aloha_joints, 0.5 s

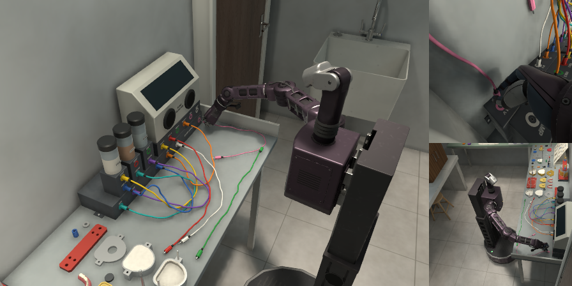R joints 82 45 -101 53 118 -43 -123, 658 -314 38, 68 -25 -69, -12 89 -44, 2, tips 13 29 104, 13 50 106, 6 38 53, -8 37 46, -18 35 42. Torso joints 662. Base. Camera -119 849 1012, 42 -66 -62, -84 -54 0
[1.435, 0.778, -1.766, 0.932, 2.060, -0.756, -2.142, 0.03, 0.013, 0.029, 0.104, 0.013, 0.050, 0.106, 0.006, 0.038, 0.053, -0.008, 0.037, 0.046, -0.018, 0.035, 0.042, 0.662, 0.000, 0.000, 0.000]

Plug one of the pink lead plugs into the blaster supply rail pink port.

[1.423, 0.703, -1.737, 0.794, 2.086, -0.825, -2.208, 0.00, 0.014, 0.043, 0.099, 0.015, 0.034, 0.100, 0.006, 0.037, 0.053, -0.008, 0.036, 0.047, -0.018, 0.035, 0.043, 0.662, 0.000, 0.000, 0.000]
